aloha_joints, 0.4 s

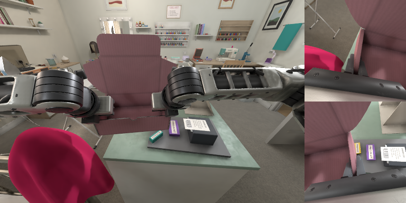R joints 100 38 -87 129 60 -92 90, 447 -103 222, 67 0 -74, -1 -100 -1, 9. L joints 101 42 -87 130 61 -91 86, 446 123 223, 66 1 -75, -1 -100 -2, 9. Torso joints 365. Base. Head -8 32. Camera 129 -13 459, 84 -12 -53, -14 -99 0
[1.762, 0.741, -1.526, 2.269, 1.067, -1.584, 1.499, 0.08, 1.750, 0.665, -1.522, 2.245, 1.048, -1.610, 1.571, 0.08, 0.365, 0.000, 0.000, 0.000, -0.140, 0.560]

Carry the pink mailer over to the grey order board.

[1.764, 0.742, -1.523, 2.270, 1.074, -1.589, 1.498, 0.00, 1.752, 0.661, -1.525, 2.248, 1.043, -1.613, 1.569, 0.00, 0.365, 0.016, -0.001, -0.150, -0.140, 0.559]
